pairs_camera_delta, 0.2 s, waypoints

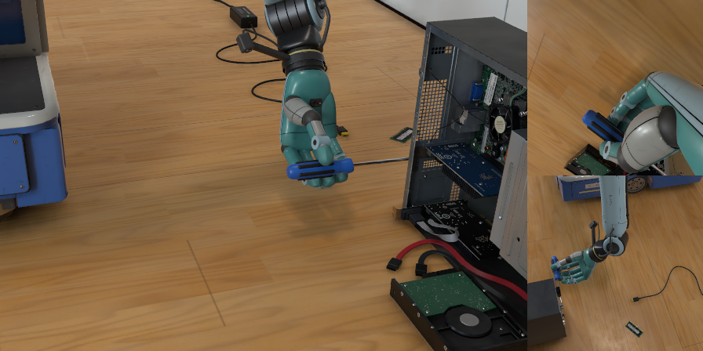R 82 -13 1045, 31 62 -72, -17 78 60, 18, tips 19 38 148, 25 74 149, 5 73 149, -16 72 145, -33 70 130. Camera 573, 3 -88 -47

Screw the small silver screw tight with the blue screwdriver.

position x=+2 y=-2 z=-2 rotation rx=+12.6 ry=-1.6 rz=+3.7 grip=-15 thumb thumb_x=-3 thumb_y=+19 thumb_z=-6 index index_x=-1 index_y=-12 index_z=-4 middle middle_x=+0 middle_y=-8 middle_z=-4 ring ring_x=+0 ring_y=-2 ring_z=-1
